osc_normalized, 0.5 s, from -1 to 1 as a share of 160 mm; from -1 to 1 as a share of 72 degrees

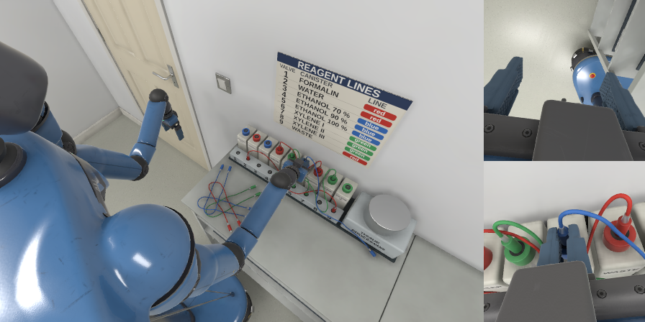R 710 -187 177, 88 0 -48, 0 -100 0, 12. L 501 427 161, 0 0 -100, 0 -100 0, 94. Base. Camera 109 -391 1065, 41 39 -82, 62 -78 -6

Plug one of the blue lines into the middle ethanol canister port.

[0.000, 0.000, 0.000, 0.000, 0.000, 0.000, 1.00, 0.000, 0.000, 0.000, 0.000, 0.000, 0.000, -1.00, 0.000, 0.000, 0.000]
